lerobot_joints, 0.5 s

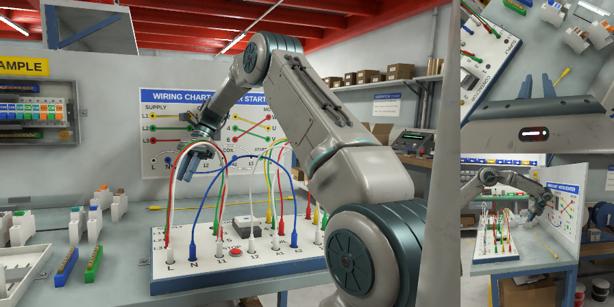R joints 7 43 4 69 27 88 54, 627 58 112, -26 51 -82, 90 44 -1, 21. Torso joints 472. Base. Camera -118 289 292, 88 -45 -14, -45 -89 2
{"j1.pos": 7.1, "j2.pos": 43.5, "j3.pos": 3.6, "j4.pos": 68.7, "j5.pos": 27.0, "j6.pos": 87.7, "j7.pos": 53.7, "grip.pos": 19, "t1.pos": 472.2, "forward.pos": 0.0, "left.pos": 0.0, "turn_left.pos": 0.0}

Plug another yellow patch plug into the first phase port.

{"j1.pos": 14.1, "j2.pos": 40.9, "j3.pos": 5.8, "j4.pos": 84.4, "j5.pos": 52.7, "j6.pos": 66.2, "j7.pos": 63.8, "grip.pos": 19, "t1.pos": 472.3, "forward.pos": 0.0, "left.pos": 0.0, "turn_left.pos": 0.0}
